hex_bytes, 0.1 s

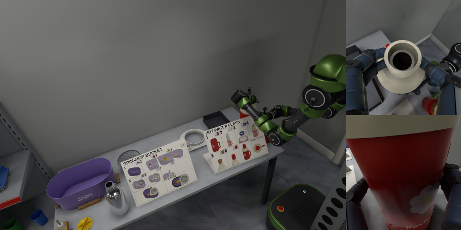R 452 1088 1325, -96 9 26, 26 0 97, 108, tips 0 -62 146, 12 63 147, -12 63 147. L 442 936 1321, 24 64 73, 95 0 -31, 50, tips 0 33 145, 12 -35 146, -12 -34 146. Base. Camera 1205, -8 60 80, 99 14 0

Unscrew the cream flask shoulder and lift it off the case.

8148048017D37FD8034358008008008008008008008008007FE80380B9197FE712B9780080080080080D7FE80080D7FE800800800
